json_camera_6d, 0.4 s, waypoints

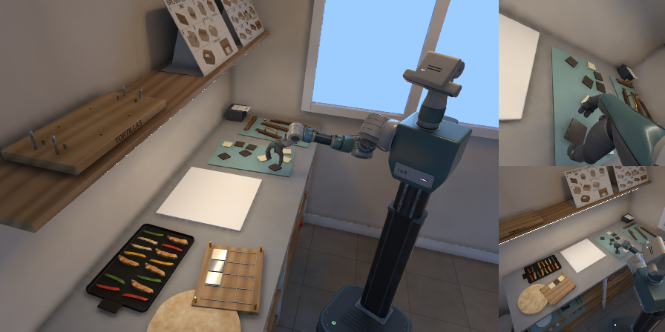R 129 -29 1810, -4 85 53, -66 -42 62, 62, tips 15 8 124, 24 85 125, 7 86 126, -10 40 66, -22 39 59. Base. Camera 1009, 3 -84 -53
{"arm": {"position": [0.129, -0.029, 1.810], "rotation": [-0.749, 0.324, -0.578, -0.661, -0.417, 0.623], "gripper": 0.062, "thumb": [0.015, 0.008, 0.124], "index": [0.024, 0.085, 0.125], "middle": [0.007, 0.086, 0.126], "ring": [-0.010, 0.040, 0.066], "little": [-0.022, 0.039, 0.059]}, "base": [0.000, 0.000, 0.000]}

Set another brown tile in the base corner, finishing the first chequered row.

{"arm": {"position": [0.136, -0.023, 1.841], "rotation": [-0.768, 0.316, -0.557, -0.639, -0.427, 0.640], "gripper": 0.062, "thumb": [0.016, 0.008, 0.124], "index": [0.024, 0.085, 0.125], "middle": [0.007, 0.086, 0.126], "ring": [-0.010, 0.040, 0.066], "little": [-0.021, 0.039, 0.059]}, "base": [0.000, 0.000, 0.000]}
